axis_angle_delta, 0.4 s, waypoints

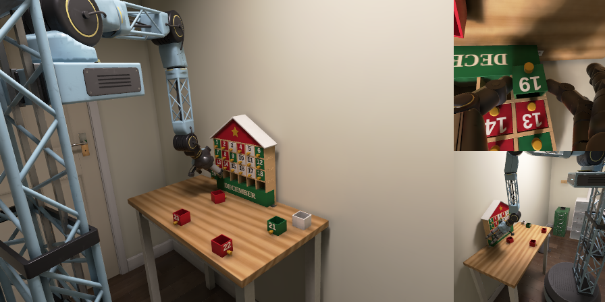R 757 150 107, 69 2 -73, 15 98 16, 45, tips 0 -36 176, 30 94 177, 0 33 177, -30 94 176. Camera -294 -697 562, 78 57 -25, 57 -82 -7

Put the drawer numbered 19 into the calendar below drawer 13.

position: 0.9 -0.1 0.1; rotation: -0.17 0.29 -0.94 0.7; gripper: 3.1; thumb: 0.0 1.3 -0.3; middle: 0.0 -1.9 -0.5; ring: 0.0 0.0 0.0
